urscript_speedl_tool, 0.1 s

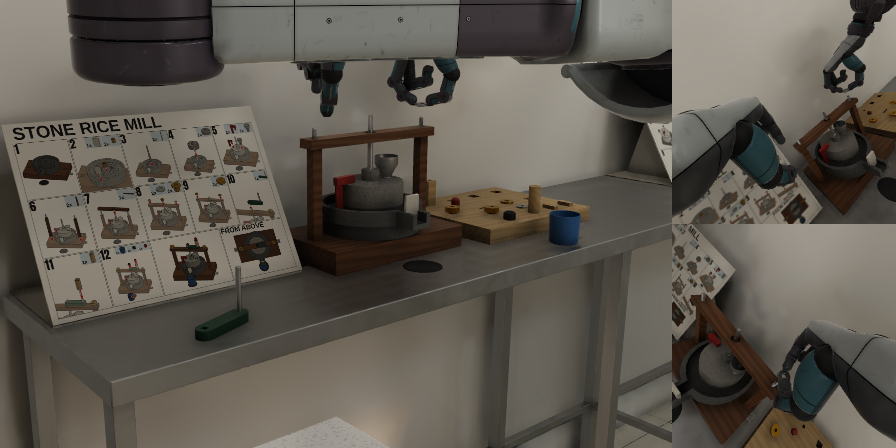R 158 164 1548, -4 100 2, -88 -5 48, 7, tips 24 37 133, 27 74 136, 9 55 82. L -22 115 1265, -2 91 42, 25 41 -88, 26, tips 22 -26 153, 22 -91 155, 9 -54 93. Base. Camera 419, 0 25 97, 100 0 0

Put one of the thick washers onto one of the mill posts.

speedl(in_tool([0.003, -0.005, 0.015, 0.00, 0.00, 0.00]), a=5) # right
rq_move(255) # right
set_thumb([0.000, 0.000, 0.000]) # right
set_index([0.000, 0.000, 0.000]) # right
set_middle([0.000, 0.000, 0.000]) # right
speedl(in_tool([0.000, 0.000, 0.000, 0.00, 0.00, 0.00]), a=5) # left
rq_move(199) # left
set_thumb([0.000, 0.000, 0.000]) # left
set_index([0.000, 0.000, 0.000]) # left
set_middle([0.000, 0.000, 0.000]) # left
set_base([0.000, 0.000, 0.00])
